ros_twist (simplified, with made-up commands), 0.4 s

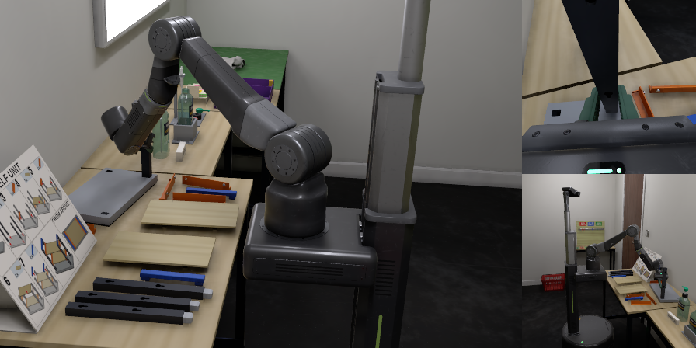R 545 -509 906, -15 -78 -61, -98 18 0, 26. Base. Camera 37 1530 1669, 7 -92 -37, -100 -8 3

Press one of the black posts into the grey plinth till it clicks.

twist: {linear: {x: 0.000, y: 0.000, z: 0.000}, angular: {x: 0.00, y: 0.00, z: 0.00}}
gripper: {position: 0.042}
cmd_vel: {linear: {x: 0.000, y: 0.000}, angular: {z: 0.000}}
